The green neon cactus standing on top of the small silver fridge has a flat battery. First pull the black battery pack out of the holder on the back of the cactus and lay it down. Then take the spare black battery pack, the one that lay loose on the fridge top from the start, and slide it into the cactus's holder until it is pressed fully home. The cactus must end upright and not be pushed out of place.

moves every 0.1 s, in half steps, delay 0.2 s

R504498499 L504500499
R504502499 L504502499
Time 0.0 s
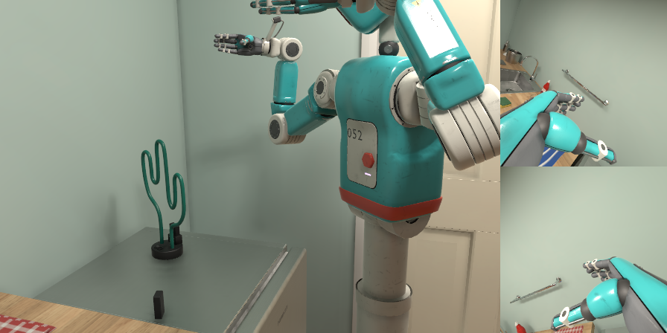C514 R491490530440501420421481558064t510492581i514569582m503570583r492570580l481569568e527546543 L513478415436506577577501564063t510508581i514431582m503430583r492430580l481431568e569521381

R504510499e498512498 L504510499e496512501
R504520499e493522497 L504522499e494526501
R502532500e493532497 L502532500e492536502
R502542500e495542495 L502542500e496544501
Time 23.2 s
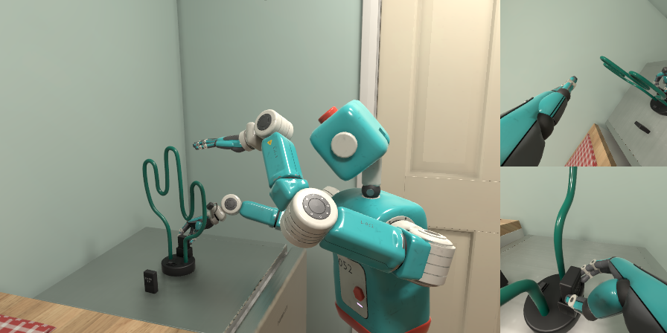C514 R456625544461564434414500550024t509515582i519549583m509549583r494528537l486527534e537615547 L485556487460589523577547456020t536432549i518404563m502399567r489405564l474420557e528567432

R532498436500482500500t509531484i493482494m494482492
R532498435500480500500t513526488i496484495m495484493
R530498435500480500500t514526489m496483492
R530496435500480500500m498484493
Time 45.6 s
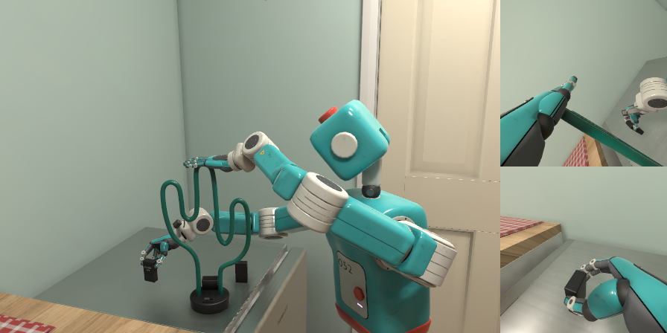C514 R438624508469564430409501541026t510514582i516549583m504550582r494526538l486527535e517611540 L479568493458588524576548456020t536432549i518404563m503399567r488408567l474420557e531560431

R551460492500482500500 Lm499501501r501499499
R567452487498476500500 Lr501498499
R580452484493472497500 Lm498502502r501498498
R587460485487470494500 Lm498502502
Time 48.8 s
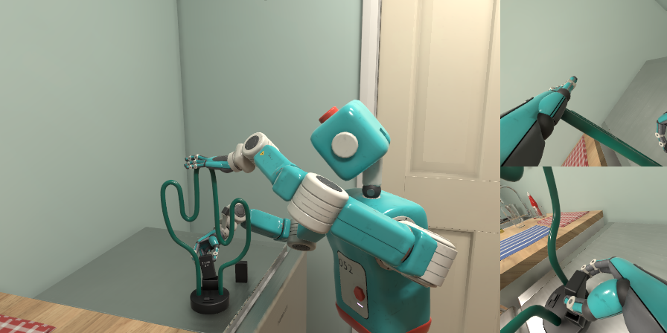C514 R474619502508546412401517500026t510513582i515549582m504549582r494527538l486528534e538620543 L479568493459588524576548456022t536432549i518404563m502396561r489407566l474420557e531560431

R510500490519498515500 Lm501502503
R512500487522498516500 Lm500502503r500502503
R512502489522500516500 Lr500502502
R509502492513500512500 Lm500501503r501502502
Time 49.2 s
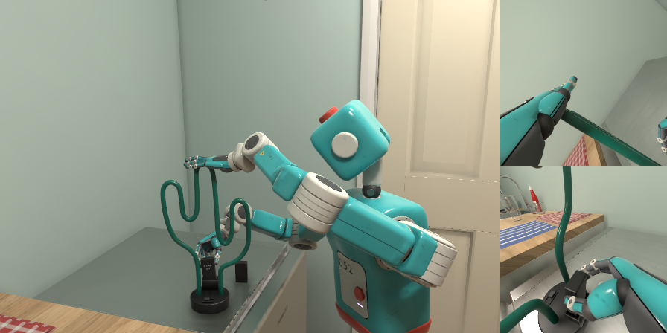C514 R475620500504558419400507500026t510513582i515549582m504549582r494527538l486528534e539620544 L479568493458588524576548456021t536432549i518404563m503397564r488405565l474420557e531560431

Lm500501503r501503503
hold
hold
R502504500t502528489i499485496m499488497r499501499
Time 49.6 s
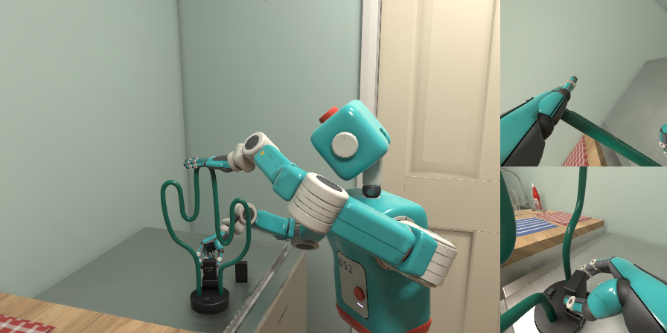C514 R476620499501563422400502501026t510513582i515549582m504549582r494527538l486528534e540620544 L479568493458588524576548456021t536432549i518404563m503397565r488405565l474420557e531560431

R502508500502500500500t505539477i498478492m499481492 Lm499502503
R504512499t506542471i498475490m499479490 Lm499503503
R504516497t506542470i498473488m499477489
R504516497m499476489
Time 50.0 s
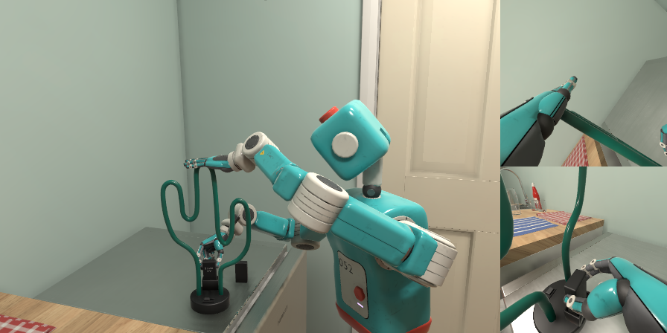C514 R476622499501563423400502501025t511515582i514549582m504549582r493528537l486528534e540620544 L479568493459588524576548456020t536432549i518404563m503398567r488405565l474420557e531560431

R504516499t505541471 Lm499502502r502501502
R504520499
R504524499t501540473i498473489m498477490 Lr502502502
R504528497t501539475i498475491m497478490 Lr501502502
